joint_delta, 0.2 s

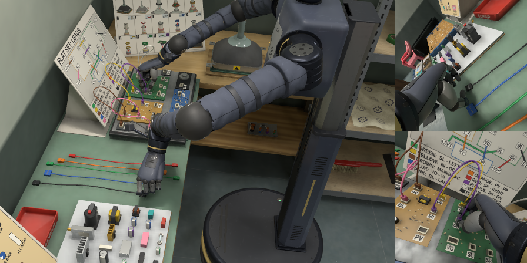R joints 36 48 -63 98 26 -46 68, 555 -199 823, 5 26 -96, 100 -8 3, 0, tips 15 37 124, 17 54 126, 7 45 63, -10 43 56, -22 42 51. L joints 77 37 -124 96 -127 84 -25, 472 301 790, 0 0 -100, -18 -98 0, 14, tips 18 -26 107, 17 -67 108, 6 -43 74, -10 -40 66, -21 -40 59. Torso joints 756. Base. Camera 308 1279 1899, 1 -76 -65, -99 -8 7

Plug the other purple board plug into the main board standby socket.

R499499499496500501499500t503521492i504478490m500500500r500500500l500500500 L495496499495497496502501t500501500i500500500m500500500r500500499l500500500 B500500500
